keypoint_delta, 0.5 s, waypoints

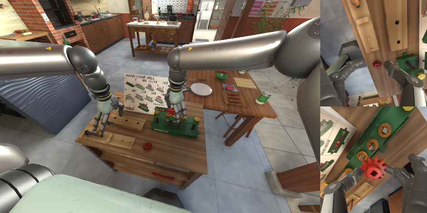R 71 451 410, -2 100 0, 54 1 -84, 43, tips 0 -31 144, 23 77 145, 0 30 146, -23 78 145. L -230 441 341, 1 100 1, 55 -2 84, 41, tips 0 31 144, 23 -102 129, 0 -29 146, -23 -102 129. Base. Camera 676, 0 72 69, 100 0 0

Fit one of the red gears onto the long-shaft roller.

R528509521508500486492499510t500520494i500500500m500472491r500500500 L500500500503500504498500497t500501500i500501501m500500500r500501500 B500500500
